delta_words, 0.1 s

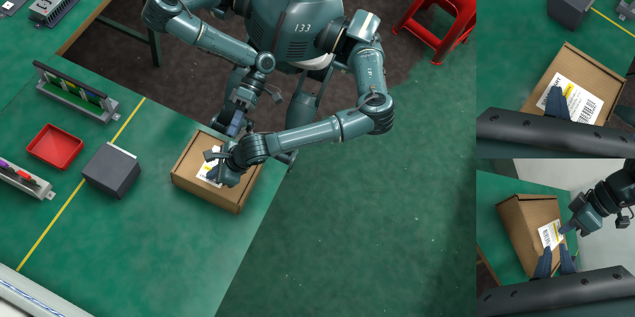R 56 1030 579, -37 48 -80, -21 -88 -43, 16. L 1 1073 463, -49 87 4, 10 1 99, 0. Base. Camera 1173, 6 90 43, 100 -7 0

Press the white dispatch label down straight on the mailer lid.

R left 18 up 12 away 21 tipaway 0 open 19 L right 4 up 6 away 9 tipaway 0 B500500500
